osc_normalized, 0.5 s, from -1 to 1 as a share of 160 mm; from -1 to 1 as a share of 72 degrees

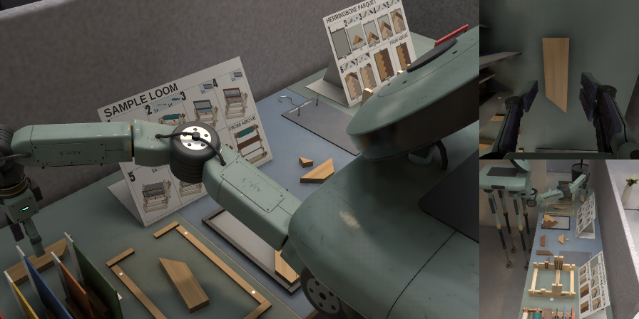R 784 331 896, 0 0 -100, 100 0 0, 63. Base. Camera -44 494 1677, 58 -54 -62, -68 -73 0

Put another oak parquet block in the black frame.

[-0.035, -0.004, -0.226, 0.000, 0.000, 0.000, -0.04, 0.000, 0.000, 0.000]
